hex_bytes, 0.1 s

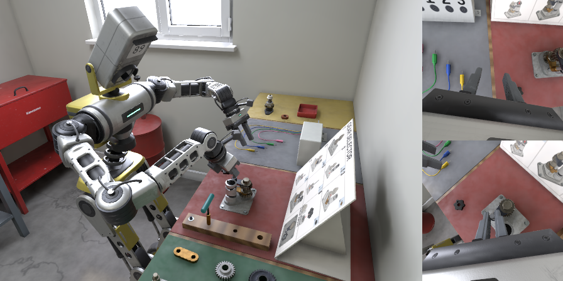R 58 574 786, 45 82 36, 63 0 -78, 11. L 128 575 1001, 44 84 -32, -59 0 -81, 46. Camera 680, -2 50 87, 100 3 0

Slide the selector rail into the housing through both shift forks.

7F17FD8117AB806876FFF800800800800800800944
